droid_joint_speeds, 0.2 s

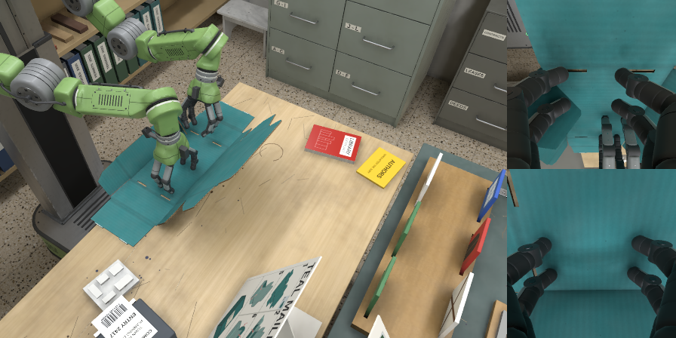R joints -19 9 59 28 40 -118 -31, 559 -36 17, 1 0 -100, 1 100 0, 79, tips 19 -47 147, 18 48 146, -18 48 146, -18 -47 147. L joints 3 2 37 74 81 -146 -118, 516 132 39, 1 -36 -93, 100 -3 2, 45, tips 19 30 147, 18 -31 147, -18 -30 147, -18 31 147. Torso joints 740. Base. Camera 1109 -557 934, -32 55 -77, 85 52 1

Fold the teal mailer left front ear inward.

[0.00, 0.00, 0.00, 0.00, 0.00, 0.00, 0.00, 0.49, 0.000, 0.000, 0.000, 0.000, 0.000, 0.000, 0.000, 0.000, 0.000, 0.000, 0.000, 0.000, 0.36, 0.29, -0.19, -0.04, -0.14, 0.15, -0.54, 0.64, 0.000, 0.000, 0.000, 0.000, 0.000, 0.000, 0.000, 0.000, 0.000, 0.000, 0.000, 0.000, 0.000, 0.000, 0.000, 0.00]
